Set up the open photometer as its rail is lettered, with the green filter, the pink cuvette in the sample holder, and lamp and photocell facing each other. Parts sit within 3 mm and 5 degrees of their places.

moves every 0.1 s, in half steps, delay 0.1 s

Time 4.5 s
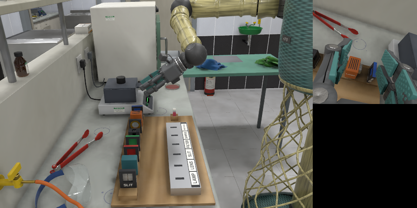C524 R488597505416555500500500600054e534533622

R476566490500498500500
R482546496
R490524499
R498510499
R501502498
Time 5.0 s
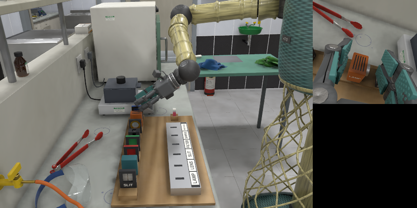C524 R483610504416555500500500600054e533541618

hold
hold
R496512501
R489532501
R481550500
R475560500
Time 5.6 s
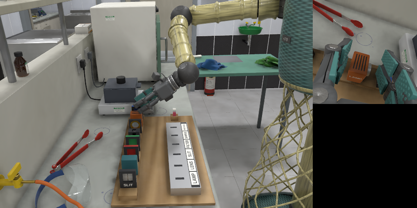C524 R482614504416555500500500600054e533543617

R477556500
R483540500
R491520501
hold
hold
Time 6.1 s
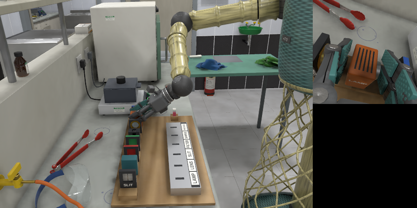C524 R476626504416555500500500600054e534549615

R501500498
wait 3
R501500498
hold
hold
R500498500500500500482
hold
hold
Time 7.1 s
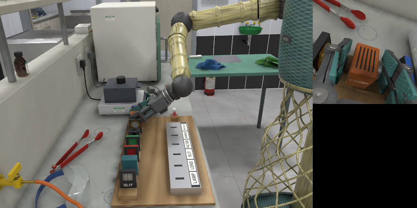C524 R476626503416555500500500600054e534550615

hold
hold
hold
hold
hold
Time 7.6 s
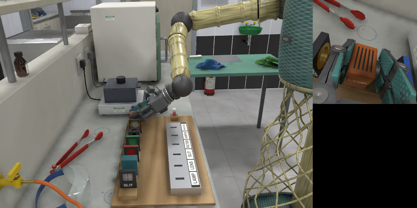C524 R476626504416555500500500600044e534549615

R501500498500500500492
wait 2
R501484498
R501464498
R507442498
R517430495
